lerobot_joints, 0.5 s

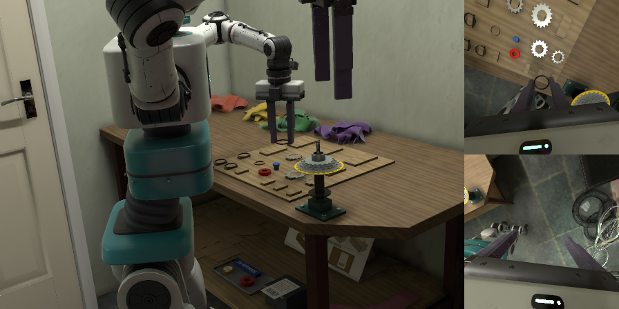R joints 0 123 28 92 -53 112 -162, 333 -426 460, 0 0 -100, 0 -100 0, 128. L joints 107 66 -110 130 93 -83 125, 341 261 158, 0 1 -100, 88 -47 -1, 40. Torso joints 394. Base. Camera 136 -1299 650, 4 95 -32, 99 -6 -8
{"right_j1.pos": 0.4, "right_j2.pos": 123.4, "right_j3.pos": 27.5, "right_j4.pos": 92.4, "right_j5.pos": -52.7, "right_j6.pos": 111.6, "right_j7.pos": -161.9, "right_grip.pos": 100, "left_j1.pos": 107.1, "left_j2.pos": 65.6, "left_j3.pos": -109.5, "left_j4.pos": 130.5, "left_j5.pos": 92.7, "left_j6.pos": -83.1, "left_j7.pos": 125.3, "left_grip.pos": 31, "t1.pos": 394.2, "forward.pos": 0.0, "left.pos": 0.0, "turn_left.pos": 0.0}

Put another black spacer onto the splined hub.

{"right_j1.pos": 0.4, "right_j2.pos": 123.3, "right_j3.pos": 27.5, "right_j4.pos": 92.4, "right_j5.pos": -52.7, "right_j6.pos": 111.6, "right_j7.pos": -162.0, "right_grip.pos": 100, "left_j1.pos": 109.4, "left_j2.pos": 42.6, "left_j3.pos": -102.1, "left_j4.pos": 118.7, "left_j5.pos": 103.1, "left_j6.pos": -84.5, "left_j7.pos": 135.7, "left_grip.pos": 24, "t1.pos": 394.6, "forward.pos": -0.1, "left.pos": 0.0, "turn_left.pos": 0.0}
